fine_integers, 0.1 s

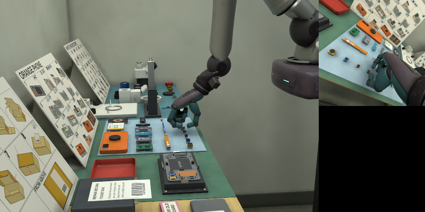R 451 -10 20, 0 0 -100, 100 -5 0, 7, tips 17 31 106, 18 63 108, 6 43 74, -10 40 66, -21 39 60. Base. Camera 589 1148 406, -5 -97 -25, -100 6 -2
45124,-985,2017,-22755,-21635,-10,721,1727,3114,10629,1808,6334,10772,621,4336,7423,-964,4027,6638,-2123,3896,5958,0,0,0

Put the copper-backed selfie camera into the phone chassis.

45127,-747,1295,-22158,-22219,-47,717,1720,3123,10628,1803,6348,10779,618,4327,7423,-967,4027,6677,-2088,3888,5890,2,2,0
